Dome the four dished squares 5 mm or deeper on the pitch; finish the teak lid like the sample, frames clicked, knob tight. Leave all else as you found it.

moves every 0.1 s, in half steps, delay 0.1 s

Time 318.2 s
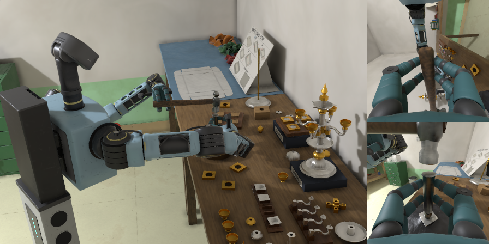C526 R523703652461501592592498539014t518486631i519517630m481516630r481485630e512664544 L471668647520501402513599503019t519516630i519481630m481485630r481520631e397701674

L491488495501500492500
L536714503487500577500m499545465
L565848511480500626500e441592463
L542750506485502589500
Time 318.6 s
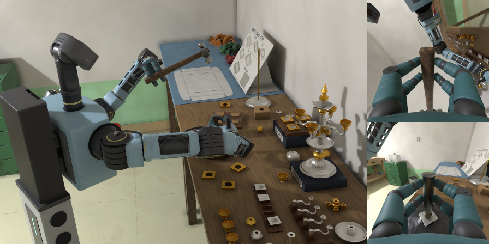C526 R523703652461501592592497539014t518486631i519517630m481516631r481486630e512664544 L468652646520501402533594507019t518517630i519482630m481484630r481518630e400696676

L493506495500502500500
L469376492510500455500
L482430495507500477500
R498500498 L502528498501500508500i499546462m499543466r499450457
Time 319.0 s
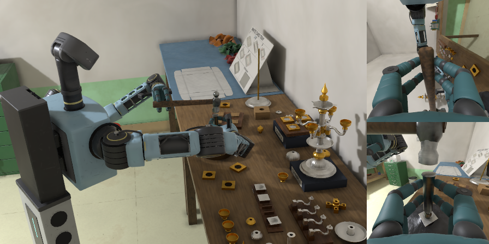C526 R523703652461501592592498539014t518486631i519517630m481516630r481485630e512664544 L471670647519501402510599503019t519517630i519482630m481485630r481519631e396702674

L510558501495500518500i499546462m499544465r499451458
R498502498
L498508498500500500500
hold
